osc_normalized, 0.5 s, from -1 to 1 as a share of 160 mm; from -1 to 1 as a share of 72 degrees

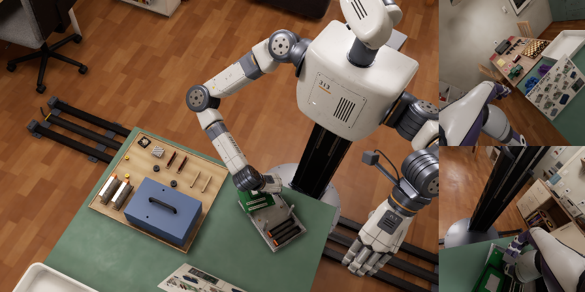R 295 -66 62, -3 2 -100, -85 53 3, 13, tips 15 32 124, 23 60 125, 7 60 125, -10 42 56, -22 42 51. L 522 259 603, 0 0 -100, -100 0 0, 96, tips 15 12 123, 21 -106 124, 4 -106 125, -13 -107 122, -28 -104 102. Base. Camera 954 171 1487, -42 -30 -86, -62 79 3

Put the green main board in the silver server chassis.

[-0.081, 0.108, -0.077, 0.003, 0.000, 0.148, 1.00, 0.000, 0.000, 0.000, 0.000, 0.000, 0.000, 0.000, 0.000, 0.000, 0.000, 0.000, 0.000, 0.000, 0.000, 0.000, 0.000, 0.000, 0.000, 0.000, 0.000, 0.000, -1.00, 0.000, 0.000, 0.000, 0.000, 0.000, 0.000, 0.000, 0.000, 0.000, 0.000, 0.000, 0.000, 0.000, 0.000, 0.000, 0.000, 0.000, 0.000]
